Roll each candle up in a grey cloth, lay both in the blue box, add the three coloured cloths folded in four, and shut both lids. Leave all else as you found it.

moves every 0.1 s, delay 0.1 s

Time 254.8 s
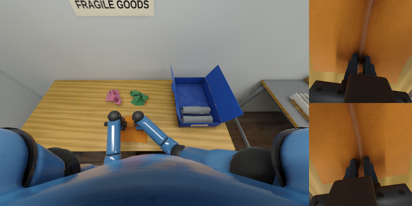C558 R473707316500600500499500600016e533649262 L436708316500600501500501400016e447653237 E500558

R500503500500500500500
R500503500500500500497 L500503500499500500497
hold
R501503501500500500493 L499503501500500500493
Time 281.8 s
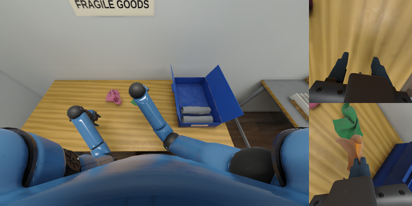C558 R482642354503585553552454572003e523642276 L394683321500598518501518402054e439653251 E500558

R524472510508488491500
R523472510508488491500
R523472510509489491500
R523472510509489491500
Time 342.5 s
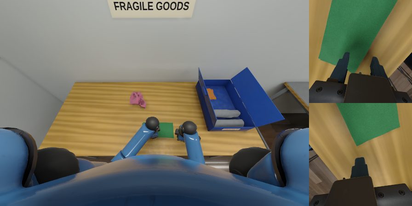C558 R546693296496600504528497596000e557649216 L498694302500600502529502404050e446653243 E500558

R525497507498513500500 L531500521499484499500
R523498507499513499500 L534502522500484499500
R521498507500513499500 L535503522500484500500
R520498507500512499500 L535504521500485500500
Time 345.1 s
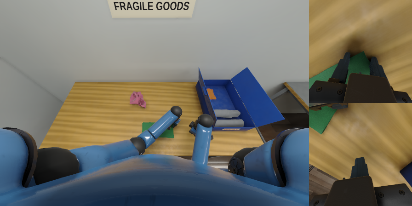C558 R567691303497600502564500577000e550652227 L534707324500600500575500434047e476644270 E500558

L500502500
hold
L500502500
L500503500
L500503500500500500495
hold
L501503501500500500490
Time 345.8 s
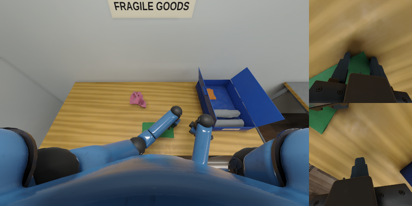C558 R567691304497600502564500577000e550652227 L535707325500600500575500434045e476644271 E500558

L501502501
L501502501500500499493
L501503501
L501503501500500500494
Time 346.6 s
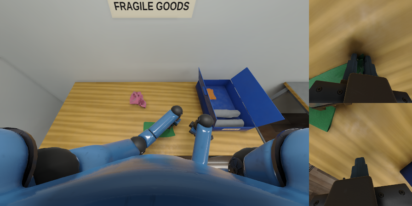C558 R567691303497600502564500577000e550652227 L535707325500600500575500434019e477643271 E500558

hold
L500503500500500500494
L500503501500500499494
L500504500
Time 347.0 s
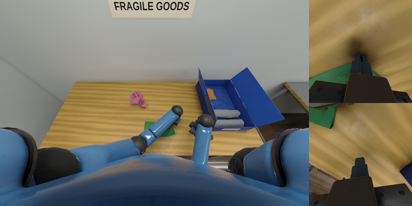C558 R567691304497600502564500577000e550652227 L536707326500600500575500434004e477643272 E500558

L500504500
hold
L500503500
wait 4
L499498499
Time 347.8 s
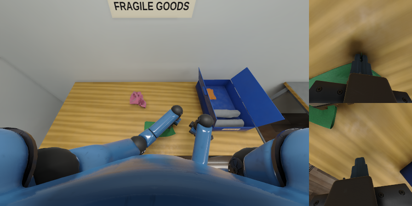C558 R567691304497600502564500577000e550652227 L536707326500600500575500434004e477643272 E500558

L498494497501500499500
L497490495502500498500
L495486493502500498500
L494484491502500498500
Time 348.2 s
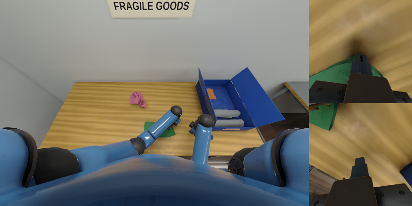C558 R567691303497600502564500577000e549652227 L535704324502600502575500434004e475644269 E500558

L493485490502500498500
L492487490503500498500
L493488490503499498500
L492489488503499498500
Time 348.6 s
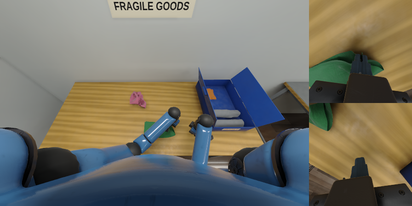C558 R567691303497600502564500577000e550652227 L532698320505600506575500434004e470648264 E500558

L491491488503500497500
L490494487503500497500
L489495486504499497500
L489497486504499497500
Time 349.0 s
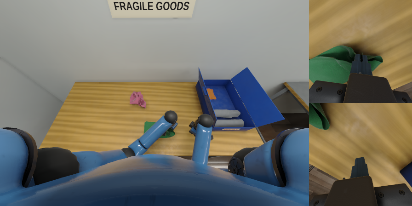C558 R567691303497600502564500577000e550652227 L528694314509599511576500435004e463650258 E500558

L490498486504499496500
L490500486504498496500
L490503487504498497500
L489505487504498497500
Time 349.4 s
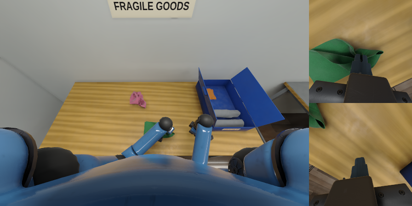C558 R567691303497600502564500577000e550652227 L523694308515597518578500437004e455653250 E500558

L490505487504499496500
L492504490503499497500
L494503493502499498500
hold
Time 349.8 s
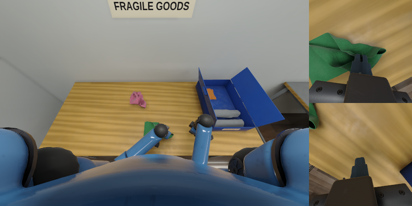C558 R567691303497600502564500577000e550652227 L519695304519595523579500438004e446653243 E500558

hold
hold
hold
R497500503501496501500
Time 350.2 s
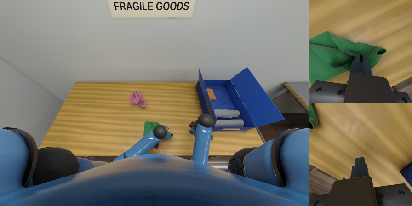C558 R567691303497600502564500577000e549652227 L519696303519595524579499438004e445653242 E500558

R493500507502492503500
R490500511503489504500
R489501514503487505500
R488502515504486505500
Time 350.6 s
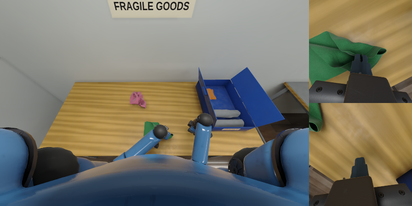C558 R564691307492600505554500584000e550652228 L519696303519595524579499438004e445653242 E500558

R488501515504485505500
R487502514504485506500
R486502514504486506500
R485503513504487507500
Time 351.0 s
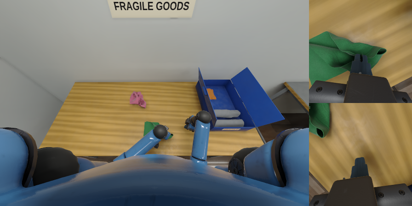C558 R559692314483598508534498594000e551653232 L519696303519595524579499438004e445653242 E500558

R484503513504487508500
R484504514505487508500
R483504514505487507500
R483504513504486508500
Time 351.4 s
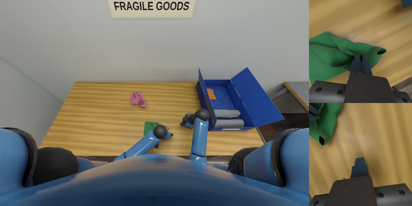C558 R551693319470595509515495599000e552653237 L519696303519595524579499438004e445653242 E500558

R484504513504487508500
R488503510503490506500
R492501507502493504500
R496501503
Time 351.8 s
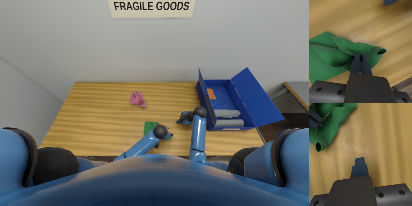C558 R545695324459591508498491600000e553653242 L519696303519595524579499438004e445653242 E500558

hold
hold
hold
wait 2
R504499496499503499500
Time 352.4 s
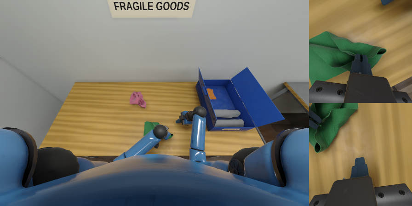C558 R545695325458590508496490599000e554653243 L519696303519595524579499438004e445653242 E500558

R509498492498506497500
R513498489497509495500
R516498486495512493500
R517497485495513493500
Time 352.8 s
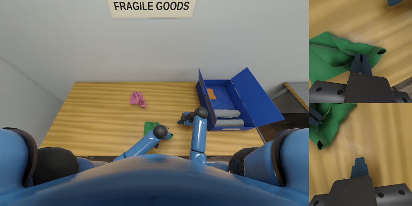C558 R548695322463592508504493600000e553653240 L519696303519595524579499438004e445653242 E500558

R517497485495513493500
R517497485495513493500 L503498502500500501500
R517497486495512493530 L506496506499501502500
R518498486495512493500 L509495510497501503500
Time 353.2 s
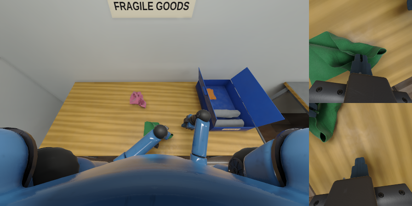C558 R556693316474596507524499597000e552653235 L519695303519595524579500438004e445653242 E500558

R518498486496513494500 L510495513496501504500
R517499487497514494500 L511496514495502504500
R517500488497514494500 L512498514495502504500
R517499488497514494500 L512500514496501503500
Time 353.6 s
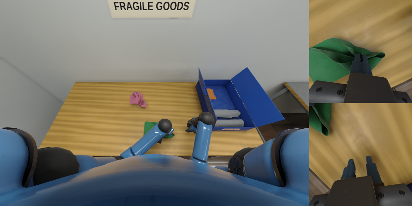C558 R563693309485599505543501590030e550653231 L523694308514597518577500437004e454653249 E500558

R517499488497514494500 L511503515497501503500
R517499488497514494500 L510505515497501503500
R517499489498513495500 L510506514497501503500
R514500491498511496500 L511507513497501503500
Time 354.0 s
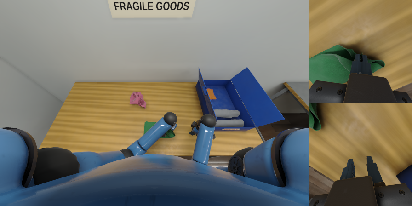C558 R571692304495600503561501579030e549652229 L528695315509599512576501435004e463651257 E500558

R509500493499508497500 L511509513497500502500
R504500496 L510511513497500502500
L509511512497501502500
L509511511498501502500
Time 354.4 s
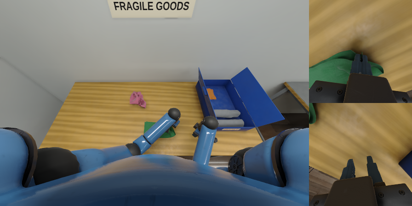C558 R575692301499600502570499571030e547652227 L533699321505600507576500435004e470648264 E500558

L509512511498500502500
L511510511498500502500
L513508511498500502500
L515506510498500502500
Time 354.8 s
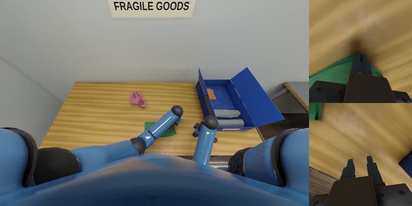C558 R575692301499600502570499571030e547652227 L537704326502600503575500434004e477643271 E500558

L516504509498500501500
L513502507
L509501504500500500500
L505500502
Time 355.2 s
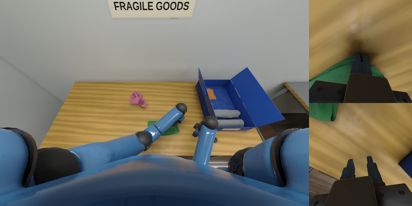C558 R575693301499600502570499571030e547652227 L543706330500600500575500434004e484638277 E500558

hold
hold
L500502500
L500503500500500500506
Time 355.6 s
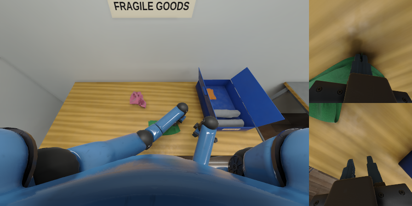C558 R575692301499600502570499571030e547652227 L545707330500600500575500434004e486636278 E500558

hold
L501501500500500500516
L501501501
L501500501500500500515
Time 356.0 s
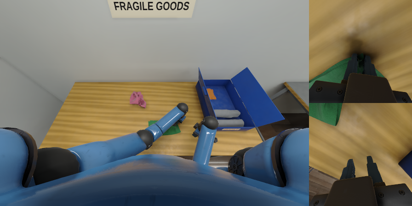C558 R575692301499600502570499571030e547652227 L545707331500600500575500434020e486636278 E500558

hold
L501501500500500500512
hold
L501500500500500500512
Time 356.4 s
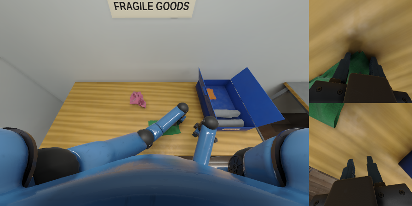C558 R575692301499600502570499571030e547652227 L546707331500600500575500434044e486636278 E500558

hold
L501501501500500500506
L501500501
L501500501
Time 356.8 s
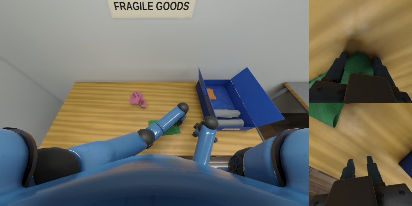C558 R575692301499600502570499571030e547652227 L546707331500600500575500434062e487635279 E500558

hold
L500498500
L499493499
L498487499
L497483498
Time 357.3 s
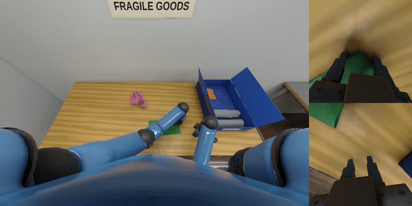C558 R575692301499600502570499571030e547652227 L546706331500600500575500434063e487635279 E500558

L496482498
L497488499
hold
hold
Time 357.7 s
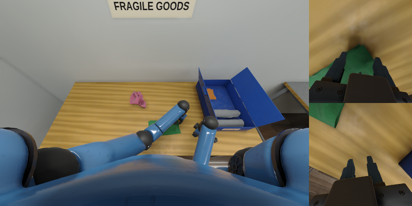C558 R575692301499600502570499571030e548652227 L545699330500600500575500434063e485637277 E500558

hold
hold
hold
R495499501499502500520 L491496501501498500492
R490499503499505500500 L480492503501495499500
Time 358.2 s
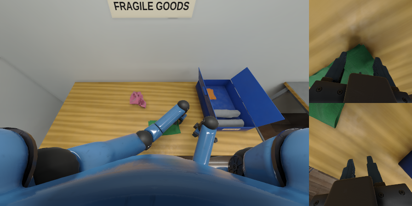C558 R575692301499600502570499571030e547652227 L544699330500600500575500434063e485637277 E500558

R484500504499507500500 L469489505501493498500
R479500505499509500528 L462487507502491498488
R474500507500511500500 L459489509502490499500
R470501508500512500500 L458492510502490499500
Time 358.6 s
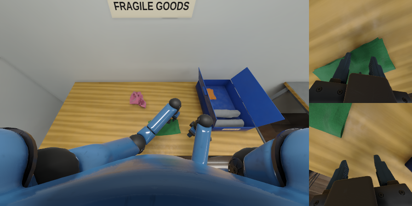C558 R568692303500600501578500562060e550652227 L530694333502600503583500444044e476643274 E500558

R468502509500512501500 L458495511503489499500
R466502510500513501500 L458498511503489499500
R464501511499513500500 L458499511503489499500
R464501511499513500500 L457499512503489499500
